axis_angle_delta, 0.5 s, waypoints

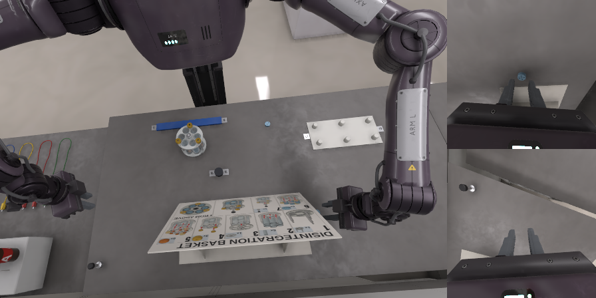R 420 -385 158, 0 0 -100, -94 -35 0, 25. L 545 321 53, -9 -33 -94, 97 -26 0, 27. Base. Camera 602 51 790, -40 -2 -92, 14 99 -9

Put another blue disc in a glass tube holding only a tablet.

right position: -0.1 0.0 0.0; rotation: 0.17 0.27 0.95 0.5
left position: -0.2 -1.1 -3.3
base: -0.1 0.0 0.0
